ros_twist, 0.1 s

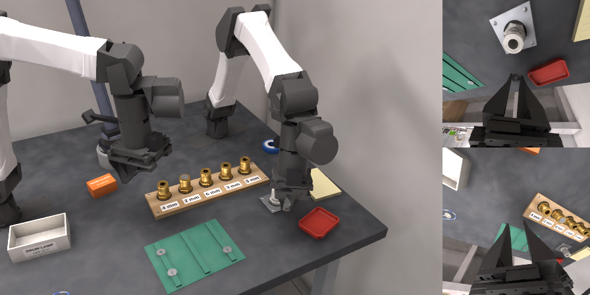R 240 -66 124, 4 2 -100, -47 88 0, 28. L 451 196 49, 19 -18 -97, 67 74 -1, 17. Camera 860 -290 607, -67 50 -55, 61 80 -1

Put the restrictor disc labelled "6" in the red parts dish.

right_twist: {linear: {x: 0.000, y: 0.000, z: 0.000}, angular: {x: 0.00, y: 0.00, z: 0.00}}
right_gripper: {position: 0.028}
left_twist: {linear: {x: 0.130, y: 0.114, z: 0.005}, angular: {x: -0.02, y: -0.02, z: 0.00}}
left_gripper: {position: 0.015}
